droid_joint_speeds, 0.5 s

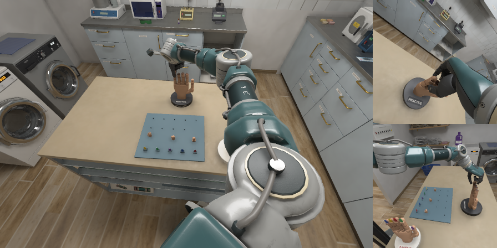R joints 79 55 -90 52 54 -57 65, 662 -561 211, 3 -5 -100, 59 -81 6, 13, tips 15 27 125, 15 67 126, 6 43 73, -10 40 63, -22 39 57. Torso joints 885. Base. Camera 105 -61 718, 41 -44 -80, -73 -68 0

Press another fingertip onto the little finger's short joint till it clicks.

[0.01, -0.04, 0.00, -0.05, -0.02, -0.07, 0.08, 1.00, -0.001, 0.013, -0.003, 0.002, -0.017, -0.005, 0.000, 0.000, 0.000, 0.000, 0.000, 0.000, -0.001, 0.002, -0.002, 0.000, 0.000, 0.000, 0.000]
